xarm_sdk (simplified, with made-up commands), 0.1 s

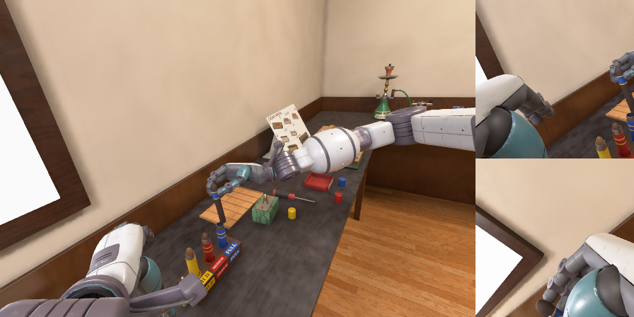R 748 -48 254, -5 100 -7, 100 5 -1, 15, tips 22 40 153, 33 76 155, 9 74 154. L 646 228 265, 27 -37 -89, -86 32 -40, 119, tips 22 14 152, 30 -130 154, 6 -130 154. Base. Camera 327 346 592, 59 -70 -40, -79 -61 -10
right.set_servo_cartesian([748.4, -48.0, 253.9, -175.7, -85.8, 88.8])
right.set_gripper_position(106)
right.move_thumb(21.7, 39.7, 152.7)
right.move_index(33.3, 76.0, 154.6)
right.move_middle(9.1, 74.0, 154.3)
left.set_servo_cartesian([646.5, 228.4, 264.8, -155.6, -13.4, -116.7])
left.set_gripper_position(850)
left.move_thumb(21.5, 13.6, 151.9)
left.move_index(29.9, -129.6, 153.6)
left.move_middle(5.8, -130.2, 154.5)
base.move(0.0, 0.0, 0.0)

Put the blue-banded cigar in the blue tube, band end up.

right.set_servo_cartesian([752.2, -46.3, 249.1, -211.9, -86.0, 124.9])
right.set_gripper_position(1)
right.move_thumb(21.5, 44.4, 151.4)
right.move_index(32.9, 73.6, 154.0)
right.move_middle(9.0, 71.6, 153.4)
left.set_servo_cartesian([646.7, 228.5, 264.4, -155.6, -13.4, -116.7])
